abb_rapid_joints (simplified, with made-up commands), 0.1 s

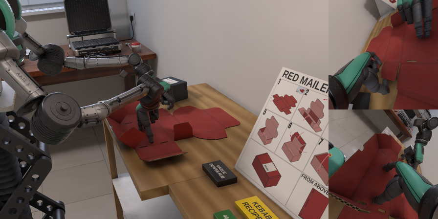R joints 34 30 -46 88 72 -65 -60, 452 -60 15, 7 2 -100, 1 100 2, 96, tips 17 -9 123, 24 103 125, 7 103 125, -10 40 66, -22 39 59. L joints 34 24 -33 72 63 -54 -44, 564 120 11, 8 -9 -99, -58 80 -12, 31, tips 14 -15 108, 16 -78 107, 6 -44 74, -10 -40 66, -22 -39 60. Torso joints 305. Base. Camera 199 -1184 543, 25 90 -36, 95 -30 -8
T_ROB_R: MoveAbsJ [34.1,30.4,-46.4,87.7,71.7,-65.0,-60.4], v10, fine, tool0;
T_ROB_R: g_MoveTo 96.0;
T_ROB_R: Set_thumb [16.8,-9.5,122.7];
T_ROB_R: Set_index [24.2,103.2,124.8];
T_ROB_R: Set_middle [6.8,103.1,124.7];
T_ROB_R: Set_ring [-9.5,39.7,66.2];
T_ROB_R: Set_little [-21.6,39.4,59.0];
T_ROB_L: MoveAbsJ [34.0,24.2,-32.8,72.0,63.1,-53.5,-43.8], v10, fine, tool0;
T_ROB_L: g_MoveTo 31.3;
T_ROB_L: Set_thumb [14.2,-14.6,107.8];
T_ROB_L: Set_index [16.0,-78.3,107.5];
T_ROB_L: Set_middle [6.1,-43.6,74.3];
T_ROB_L: Set_ring [-9.9,-40.2,66.4];
T_ROB_L: Set_little [-21.6,-39.2,60.0];
Set_torso [305.1];
Set_base [0.0,0.0,0.0];

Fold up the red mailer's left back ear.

T_ROB_R: MoveAbsJ [33.9,30.0,-47.0,86.3,71.4,-64.9,-60.9], v80, fine, tool0;
T_ROB_R: g_MoveTo 94.2;
T_ROB_R: Set_thumb [18.1,-6.4,123.7];
T_ROB_R: Set_index [24.1,103.2,124.8];
T_ROB_R: Set_middle [7.4,103.4,125.8];
T_ROB_R: Set_ring [-9.5,39.7,66.3];
T_ROB_R: Set_little [-21.3,39.5,58.2];
T_ROB_L: MoveAbsJ [34.2,24.1,-33.1,73.6,62.0,-54.2,-41.4], v80, fine, tool0;
T_ROB_L: g_MoveTo 28.3;
T_ROB_L: Set_thumb [19.7,-17.5,105.8];
T_ROB_L: Set_index [16.0,-78.4,107.5];
T_ROB_L: Set_middle [6.1,-43.6,74.6];
T_ROB_L: Set_ring [-9.8,-40.2,66.8];
T_ROB_L: Set_little [-21.4,-39.2,60.0];
Set_base [0.0,-0.1,0.0];
